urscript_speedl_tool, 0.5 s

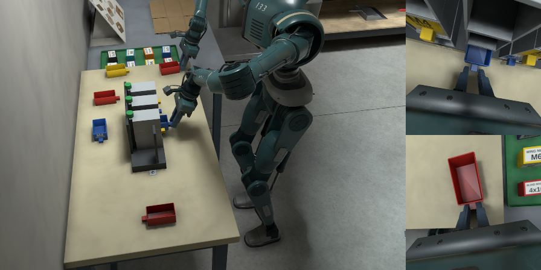R -95 980 1558, -35 93 -12, -32 0 95, 15. L -106 944 1126, -43 90 -8, -18 0 98, 22. Base. Camera 1875, 0 67 74, 100 0 0

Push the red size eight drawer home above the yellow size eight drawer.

speedl(in_tool([0.000, 0.000, 0.000, 0.00, 0.00, 0.00]), a=5) # right
rq_move(238) # right
speedl(in_tool([0.056, 0.000, 0.028, 0.00, 0.00, 0.00]), a=5) # left
rq_move(205) # left
set_base([0.000, 0.000, 0.000])
